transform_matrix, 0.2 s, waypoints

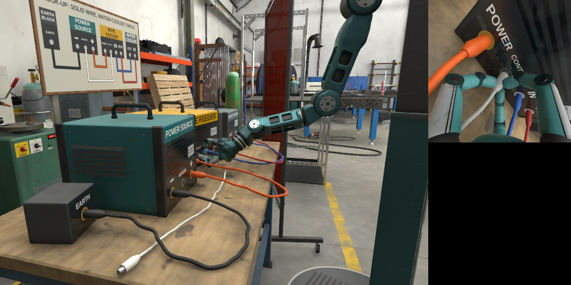R 536 284 46, 89 23 -39, 40 -79 46, 13, tips 0 -15 136, 13 7 134, -12 7 136. Base. Camera -214 1048 344, 66 -72 -22, -74 -67 -1
matrix: 0.206 0.404 0.891 0.536 0.567 -0.791 0.228 0.284 0.797 0.459 -0.392 0.046; gripper: 0.013; thumb: 0.000 -0.015 0.136; index: 0.013 0.007 0.134; middle: -0.012 0.007 0.136
base: 0.000 0.000 0.000

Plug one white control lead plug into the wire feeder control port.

matrix: 0.238 0.438 0.867 0.545 0.585 -0.777 0.232 0.287 0.775 0.451 -0.441 0.048; gripper: 0.000; thumb: 0.000 0.005 0.120; index: -0.013 -0.007 0.111; middle: 0.013 -0.007 0.110
